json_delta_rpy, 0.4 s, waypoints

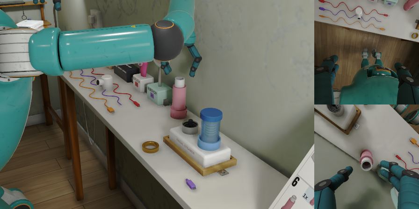R 591 -199 164, -1 0 -100, -53 85 1, 64, tips 0 -41 146, 12 39 146, -12 40 146. L 290 91 368, 1 0 -100, 0 -100 0, 126, tips 0 75 145, 12 -74 147, -12 -74 147. Camera -170 -1062 572, 56 72 -42, 79 -61 1

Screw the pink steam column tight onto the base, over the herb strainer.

{"right": {"position": {"x": 0.7, "y": -0.4, "z": -34.3}, "rotation": {"roll": -0.1, "pitch": -1.0, "yaw": 0.0}, "grip": 0.42, "thumb": {"thumb_x": 0.0, "thumb_y": 5.0, "thumb_z": 0.0}, "index": {"index_x": 0.0, "index_y": -5.0, "index_z": 1.0}, "middle": {"middle_x": 0.0, "middle_y": -5.0, "middle_z": 1.0}}, "left": {"position": {"x": 0.1, "y": 0.2, "z": -0.3}}}
